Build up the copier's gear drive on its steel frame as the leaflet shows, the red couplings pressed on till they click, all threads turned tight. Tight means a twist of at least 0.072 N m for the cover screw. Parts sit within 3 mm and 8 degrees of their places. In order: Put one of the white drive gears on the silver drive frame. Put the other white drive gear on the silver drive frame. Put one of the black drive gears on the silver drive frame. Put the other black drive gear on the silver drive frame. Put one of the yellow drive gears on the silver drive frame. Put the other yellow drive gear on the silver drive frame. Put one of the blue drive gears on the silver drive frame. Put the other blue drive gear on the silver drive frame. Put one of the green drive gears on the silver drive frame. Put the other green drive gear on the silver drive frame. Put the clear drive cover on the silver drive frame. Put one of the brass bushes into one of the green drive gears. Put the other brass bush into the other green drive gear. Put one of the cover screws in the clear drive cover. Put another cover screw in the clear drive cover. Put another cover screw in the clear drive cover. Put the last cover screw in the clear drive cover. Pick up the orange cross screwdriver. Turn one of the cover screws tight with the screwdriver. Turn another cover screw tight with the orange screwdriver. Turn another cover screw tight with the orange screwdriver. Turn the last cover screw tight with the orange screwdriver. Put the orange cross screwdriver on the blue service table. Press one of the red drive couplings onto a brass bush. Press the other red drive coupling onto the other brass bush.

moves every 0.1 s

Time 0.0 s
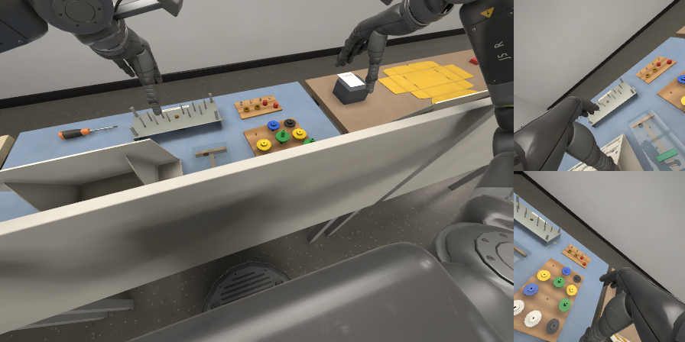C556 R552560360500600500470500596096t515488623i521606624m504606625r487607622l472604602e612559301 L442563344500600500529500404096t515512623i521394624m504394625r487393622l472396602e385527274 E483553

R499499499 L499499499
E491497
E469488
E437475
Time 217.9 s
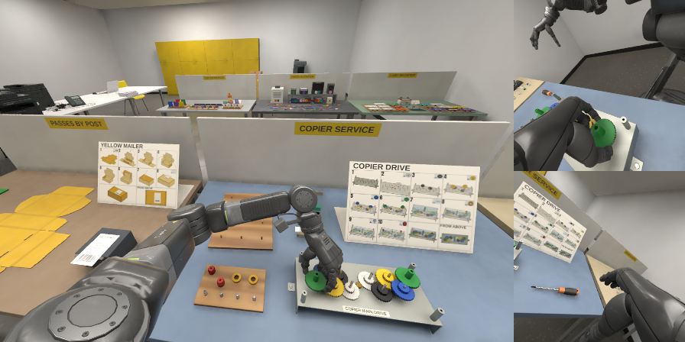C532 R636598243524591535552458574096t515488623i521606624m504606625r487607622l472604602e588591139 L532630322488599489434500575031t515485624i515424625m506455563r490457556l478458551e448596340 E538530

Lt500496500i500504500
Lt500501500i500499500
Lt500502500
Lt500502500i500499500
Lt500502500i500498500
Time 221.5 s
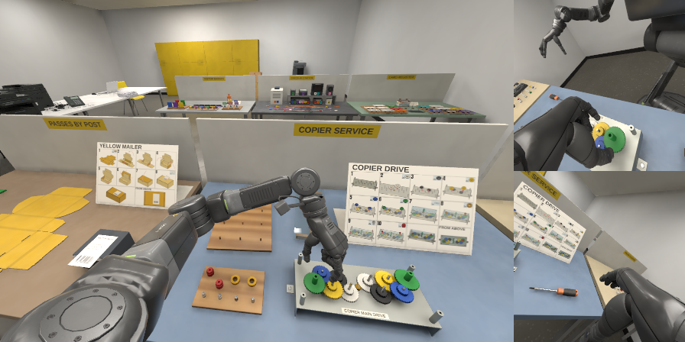C531 R637597244525590535552457574096t515488623i521606624m504606625r487607622l472604602e590591141 L532616322489599490434500575037t515489625i515418626m506457574r490460566l479461559e452591344 E538530

B547499496
B548499496
B543498496
B530499497
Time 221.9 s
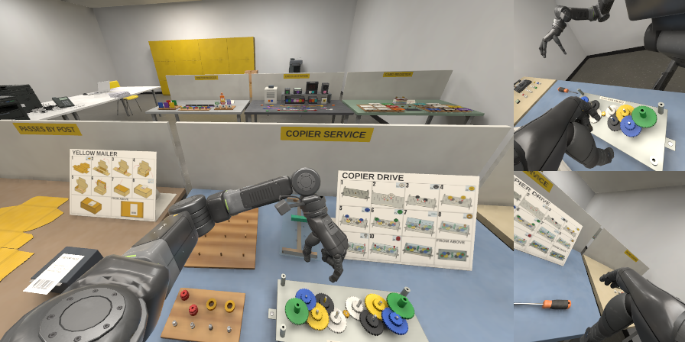C532 R636598243524591534552458574096t515488623i521606624m504606625r487607622l472604602e587590137 L531617321488599489434500575037t515489625i515418626m506457574r490460566l479461559e449590340 E538530

B514499499
hold
hold
hold
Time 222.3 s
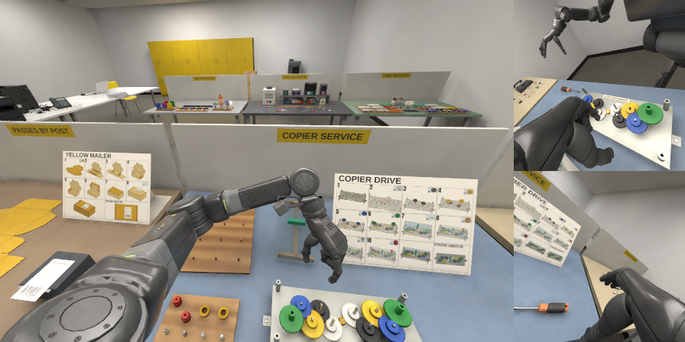C532 R636598243525590535552457574096t515488623i521606624m504606625r487607622l472604602e588591139 L531616321489599490434500575037t515489625i515418626m506457574r490460566l479461559e450591343 E538530

hold
hold
hold
hold
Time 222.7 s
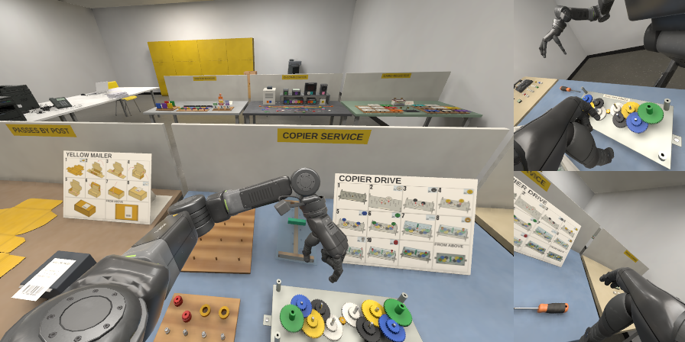C532 R636598243524591535552458574096t515488623i521606624m504606625r487607622l472604602e588590138 L532617321488599489434500575037t515489625i515418626m506457574r490460566l479461559e450591342 E538530

hold
E499501
E486509
E459526
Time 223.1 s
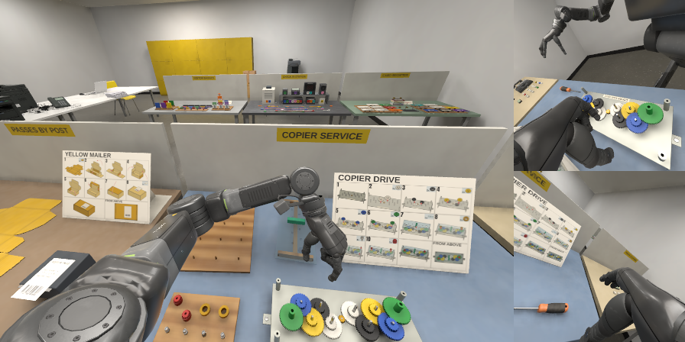C532 R636598245524591535551458575096t515488623i521606624m504606625r487607622l472604602e590590140 L530616322489599489433500574037t515489625i515418626m506457574r490460566l479461559e449590342 E537530

E426546
E398564
E385572
E390569
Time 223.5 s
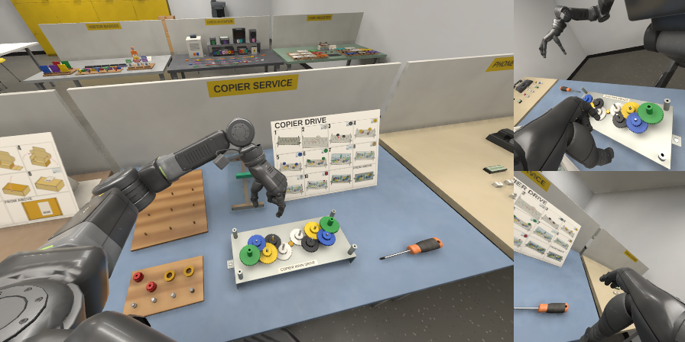C546 R621593298510591541521458588096t515488623i521606624m504606625r487607622l472604602e616586182 L494612331493599486411500545037t515489625i515418626m506457574r490460566l479461559e411586319 E516544

E412555
E446534
hold
hold
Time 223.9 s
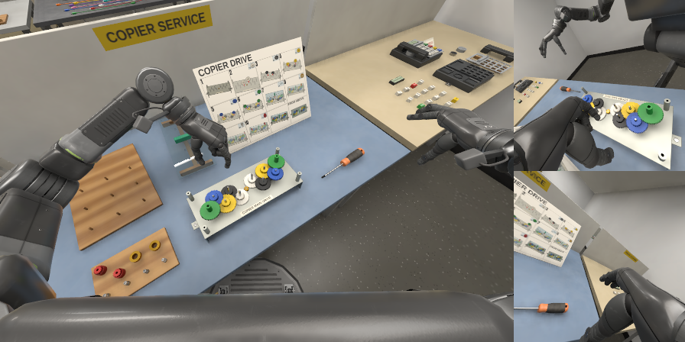C557 R595590334497591542494458590096t515488623i521606624m504606625r487607622l472604602e624582223 L465609328498599484401500516037t515489625i515418626m506457574r490460566l479461559e389582293 E499555

hold
hold
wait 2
L493502506501498500500t499504500i500496500
L486504515501494500500t499509500i500490500
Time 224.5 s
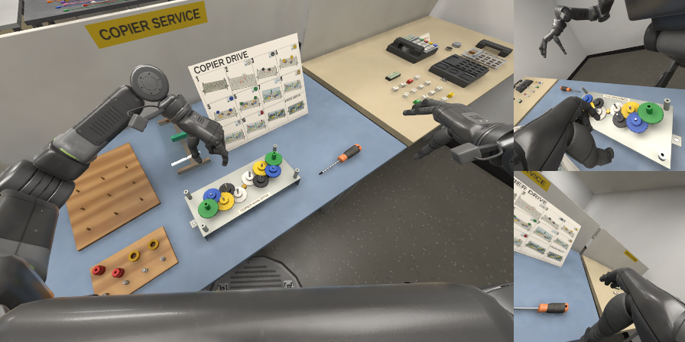C557 R594590335497591542493458590096t515488623i521606624m504606625r487607622l472604602e625582224 L463609329498599485401500514038t515490625i515417626m506457574r490460566l479461559e388582292 E498555

L476508527502490500500t500513500i500487500
L469511535503487501500
L464513540504485501500
L463513541504484501500
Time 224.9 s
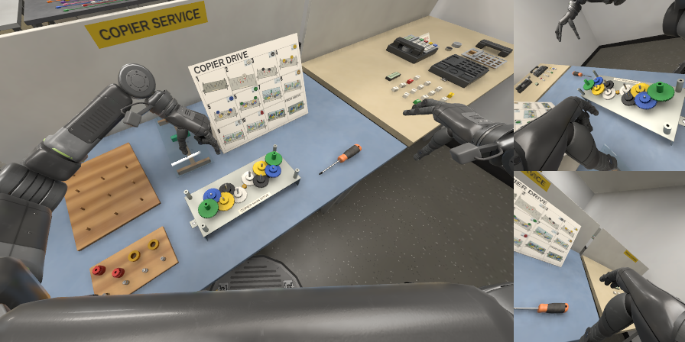C557 R594590335497591542493458590096t515488623i521606624m504606625r487607622l472604602e625582224 L452613342500599488400499497057t515502625i515404626m506457574r490460566l479461559e385582289 E498555

L463513541504484501500
L464513541504484501500
L464513541505484501500
L465513541505485501500
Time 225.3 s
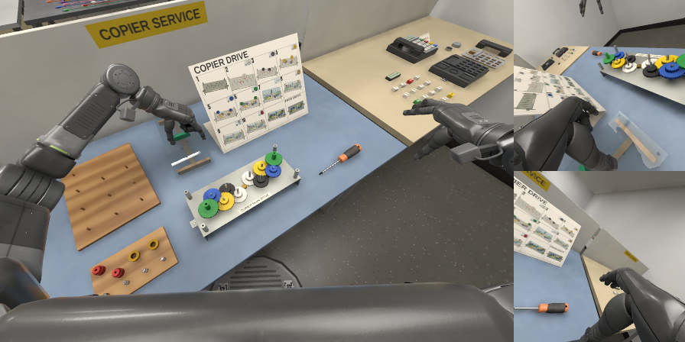C557 R594590335497591542493458590096t515488623i521606624m504606625r487607622l472604602e625582224 L438619359501600493403499474057t515503625i515404626m506457574r490460566l479461559e385582289 E498555

L465513541505485501500
L466512539504485501500
L472512531504487501500
L482511521503492501500
